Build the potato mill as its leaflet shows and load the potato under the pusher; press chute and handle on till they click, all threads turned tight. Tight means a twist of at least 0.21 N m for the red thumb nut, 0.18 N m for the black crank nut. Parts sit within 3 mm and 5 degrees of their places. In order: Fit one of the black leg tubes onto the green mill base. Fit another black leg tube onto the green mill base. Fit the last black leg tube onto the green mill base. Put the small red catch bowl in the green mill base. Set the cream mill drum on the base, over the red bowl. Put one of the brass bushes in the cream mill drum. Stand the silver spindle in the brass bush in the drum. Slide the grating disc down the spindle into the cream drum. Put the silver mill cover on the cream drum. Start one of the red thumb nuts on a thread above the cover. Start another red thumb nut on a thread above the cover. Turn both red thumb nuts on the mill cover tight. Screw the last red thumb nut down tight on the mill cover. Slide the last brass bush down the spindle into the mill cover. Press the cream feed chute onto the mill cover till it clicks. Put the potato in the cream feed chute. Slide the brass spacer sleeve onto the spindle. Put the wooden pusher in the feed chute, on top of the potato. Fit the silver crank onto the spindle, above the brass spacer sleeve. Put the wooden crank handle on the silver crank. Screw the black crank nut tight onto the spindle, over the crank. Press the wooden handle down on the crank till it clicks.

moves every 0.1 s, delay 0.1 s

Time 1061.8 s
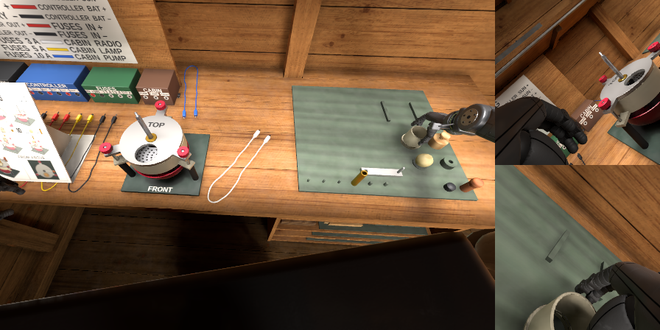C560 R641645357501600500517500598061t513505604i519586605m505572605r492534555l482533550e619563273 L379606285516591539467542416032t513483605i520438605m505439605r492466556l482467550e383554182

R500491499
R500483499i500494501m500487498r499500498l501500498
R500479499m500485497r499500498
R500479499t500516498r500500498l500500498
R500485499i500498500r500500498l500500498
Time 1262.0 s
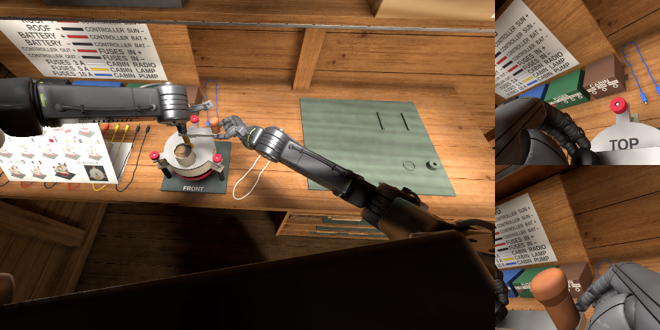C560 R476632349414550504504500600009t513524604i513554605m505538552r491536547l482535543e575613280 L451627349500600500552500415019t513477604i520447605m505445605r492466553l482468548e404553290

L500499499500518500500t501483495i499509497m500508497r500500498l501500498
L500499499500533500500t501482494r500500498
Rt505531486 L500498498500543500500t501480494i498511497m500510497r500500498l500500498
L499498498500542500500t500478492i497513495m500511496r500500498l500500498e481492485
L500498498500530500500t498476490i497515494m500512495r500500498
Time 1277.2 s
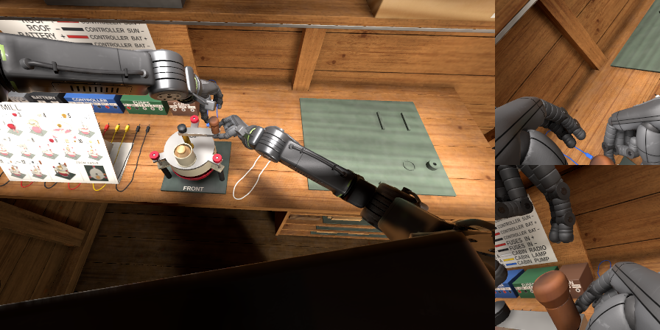C560 R476631349414550504504500600009t513524605i514554605m505538552r491536547l482535543e575613280 L475610348500600500462500408045t512490604i520432606m505432605r491466556l482467550e407537290

hold
hold
R501500499500499501500
hold
hold
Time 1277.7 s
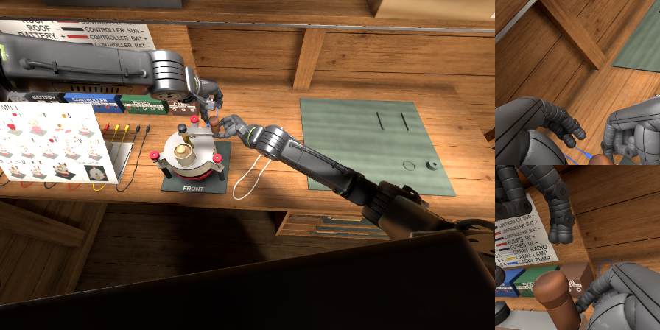C560 R476631349413550502503500600009t513524605i514554605m505538552r491536547l482535543e575612281 L475610348500600500462500408045t512490604i520432606m505432605r491466556l482467550e407537290

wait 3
Rt506525490i503478490
Rt502509498i501492498
Rt500499500i501500500
Rt500499500i501501500
Rt501499500i500502500
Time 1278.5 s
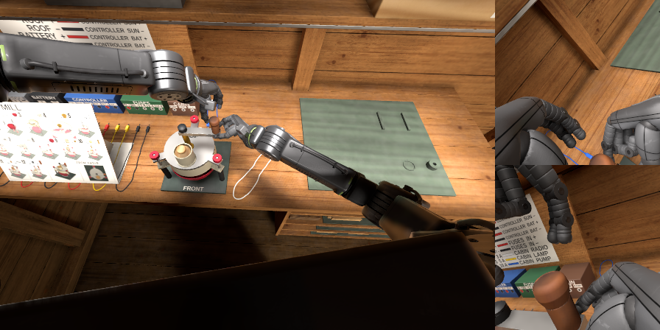C560 R476631349413550502503500600011t513522605i514554605m505538552r491536547l482535543e575612281 L475610348500600500462500408045t512490604i520432606m505432605r491466556l482467550e407537290

Rt501499500i500502500
Rt501494499i500506500m500500502r500499501l500500501
Rt500489499i500511500m500499505r500500503l501498502
Rt499492500i499509500r500499504l500499503
Ri499505500m500500505r500497504l501498504
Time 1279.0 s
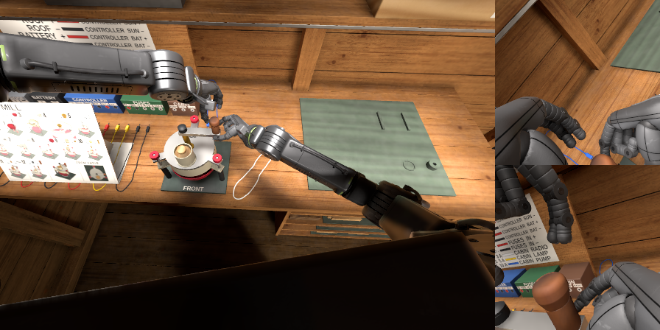C560 R476631349413550502503500600024t513514604i514564605m505537556r491536549l482534544e575612281 L475610348500600500462500408045t512490604i520432606m505432605r491466556l482467550e407537290

Rm500500505r500498504l500500505
Rr500499504
R501499498m500500503
R505496498t500501500
R510493498m500500501r500500501
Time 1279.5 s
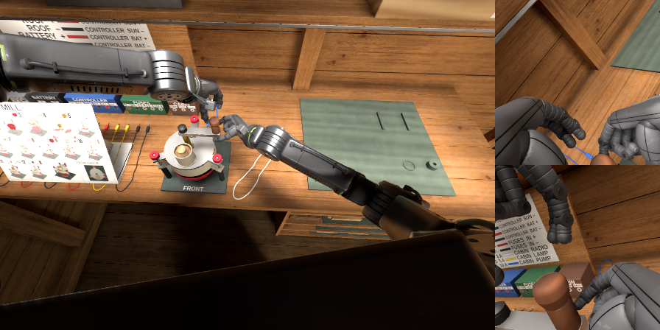C560 R477631349413550502503500600028t513511605i513566605m505537562r491534555l482533549e576612281 L475610348500600500462500408045t512490604i520432606m505432605r491466556l482467550e407537290

R516490498
R520488498
R520488499
R516490499
hold
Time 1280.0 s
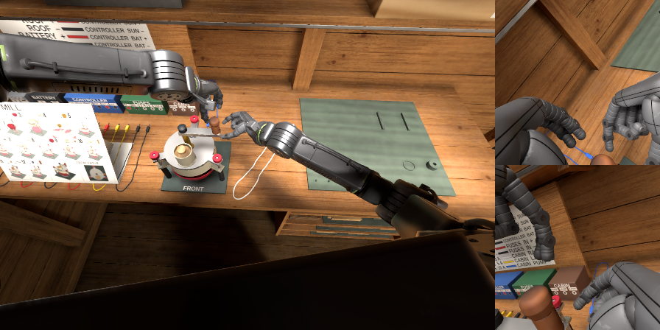C560 R484627349413550502503500600027t513512605i513566605m505537562r491534555l482533549e583609281 L475610348500600500462500408045t512490604i520432606m505432605r491466556l482467550e406537290

hold
R501498499
hold
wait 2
R506496496 L494495496
R513492492 L486491493
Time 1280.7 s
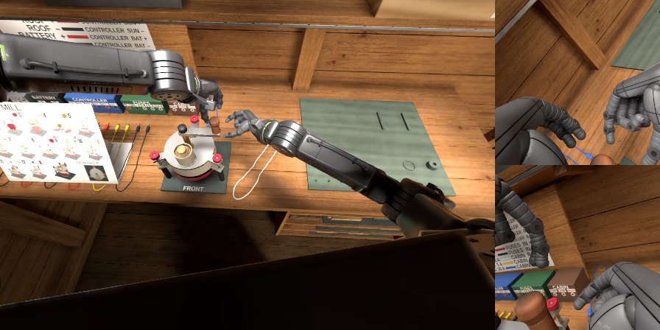C560 R485626349413550502503500600027t513512605i513566605m505537562r491534555l482533549e584608281 L475610348500600500462500408045t512490604i520432606m505432605r491466556l482467550e407537290

R527488485 L471488488
R538487479 L459487484e468491473
R547487475 L450488480e463491466
R550489473 L447489479
R547492475 L450493480
